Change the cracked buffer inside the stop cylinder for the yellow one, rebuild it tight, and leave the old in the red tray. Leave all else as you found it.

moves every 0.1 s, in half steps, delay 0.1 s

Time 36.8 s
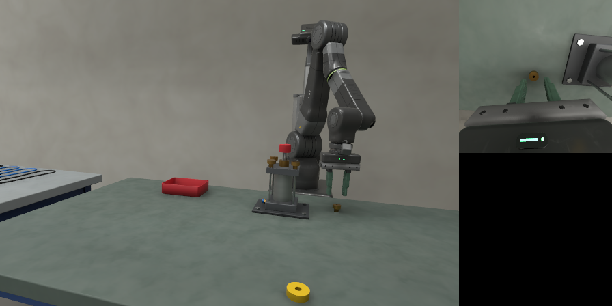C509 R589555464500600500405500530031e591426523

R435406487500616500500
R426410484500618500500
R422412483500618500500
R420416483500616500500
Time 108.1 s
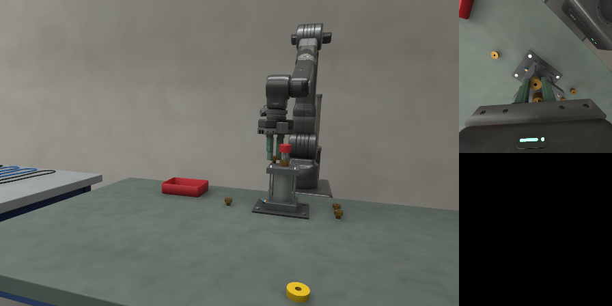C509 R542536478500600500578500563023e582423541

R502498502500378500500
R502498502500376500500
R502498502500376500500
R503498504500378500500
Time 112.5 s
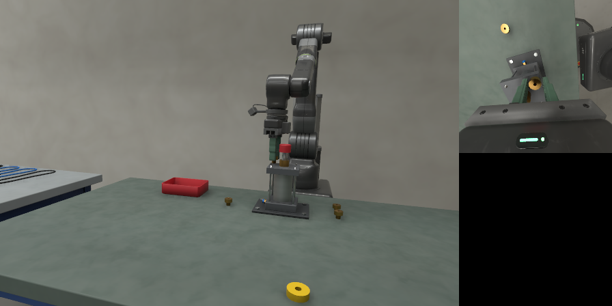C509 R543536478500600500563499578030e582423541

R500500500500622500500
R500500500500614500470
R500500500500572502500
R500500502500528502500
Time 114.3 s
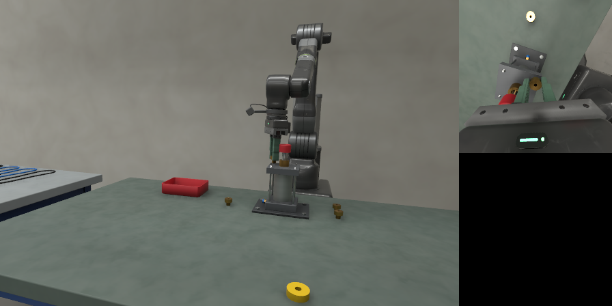C509 R542536478500600499466500594024e582423542

R502498502502378500500
R502498502500378500500
R503498504500378500500
R503498504500378500500
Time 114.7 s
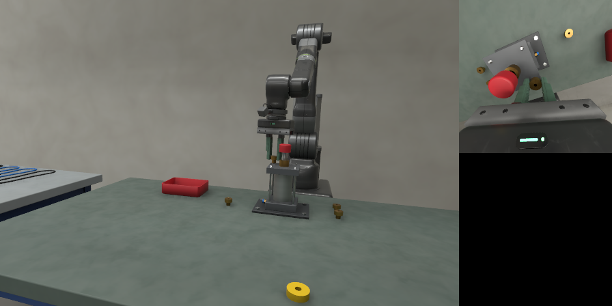C509 R542536478500600500406500533024e582423541

R503498504500378500500
R503498504500376500500
R503498504500376502500
R502498502500378502500
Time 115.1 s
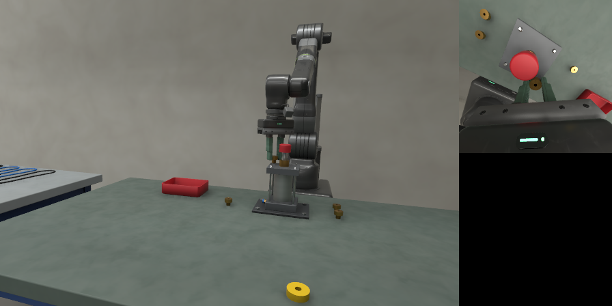C509 R542536478500600500416500446024e582423541

R502498502500378500500
R502498502500378500500
R502498502500378500500
R502498502500378500500
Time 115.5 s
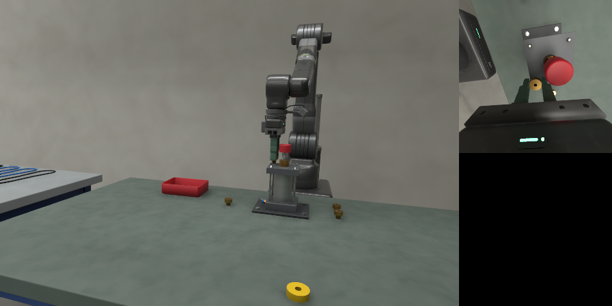C509 R542536478500600500500500400024e582423541

R502498502500380500500
R502498502500388500510
R502498502500428500506
R502498502500478500500
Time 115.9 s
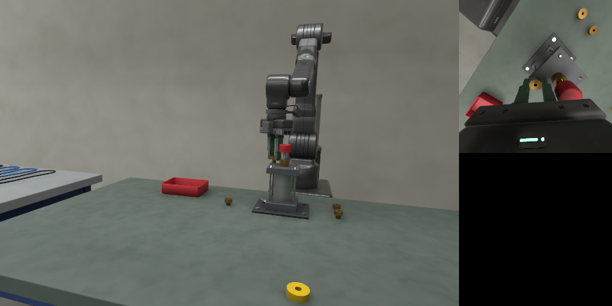C509 R542536478500600500566500425024e582423541

R502498502500544500500
R500500500500594500500
R500500500500616500500
R500500500500620500500
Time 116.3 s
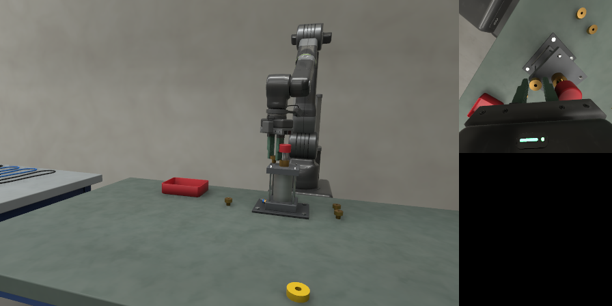C509 R543536478500600500531500405030e582423541

R500500500500622500500
R500500500500622500500
R500498500500620500500
R500498502500620500500
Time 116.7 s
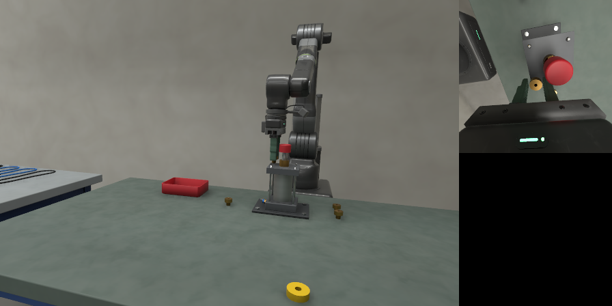C509 R543536478500600500445500416030e582423542

R500500502500622500500
R500500500500622500500
R500500500500620500500
R502500500500620500500
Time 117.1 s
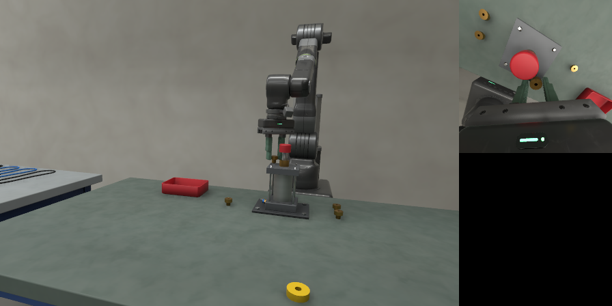C509 R542536478500600500400500490030e582423542

R502500502500620500500
R500500502500620500500
R500498500500622500500
R500498500500622500500
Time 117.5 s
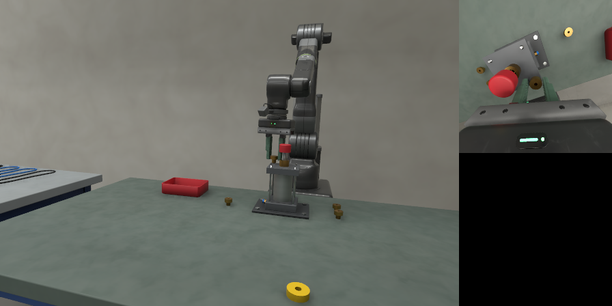C509 R543536478500600500430500571030e582423541

R500500500498620500500
R500500500498620500500
R500500502500622500500
R500500502500622500500
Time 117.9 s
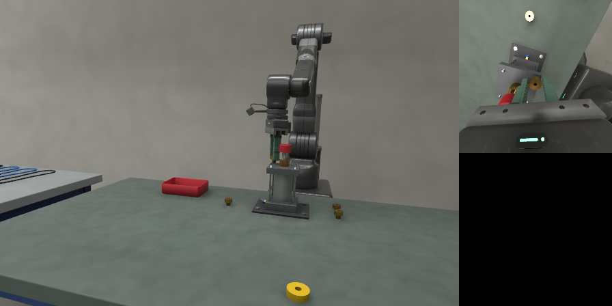C509 R543536478500600500523500597030e582423541

R500500500500620500500
R500498500500620500500
R500498500498620500500
R502500500498614500470
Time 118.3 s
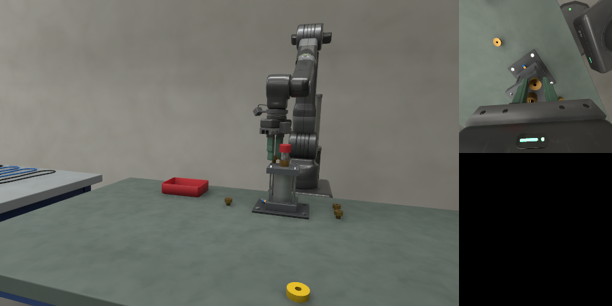C509 R542536478500600501585500552030e582423541

R502500502500574500500
R500500500500528500500
hold
hold
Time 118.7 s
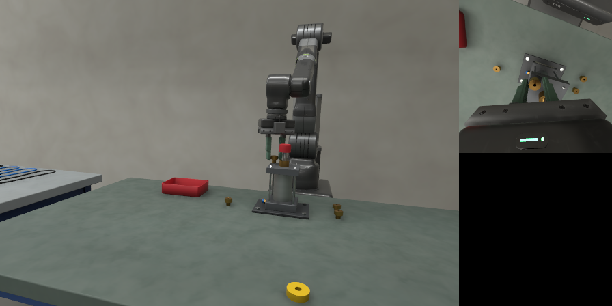C509 R542536478500600500599500511025e582423541

R502500502500500500500
hold
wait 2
R502500502500450500500
R502500502500400500500
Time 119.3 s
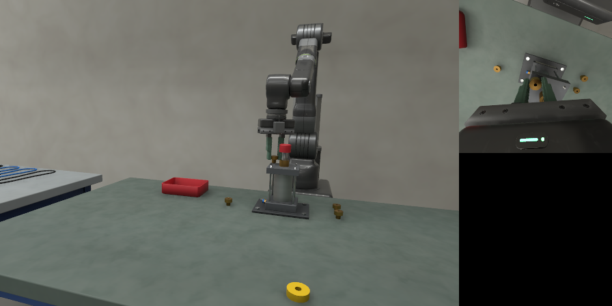C509 R542536478500600500597500524024e582423542

R502500502500380500500
R502500502500378500500
R502500502500378500500
R502500502500378500500
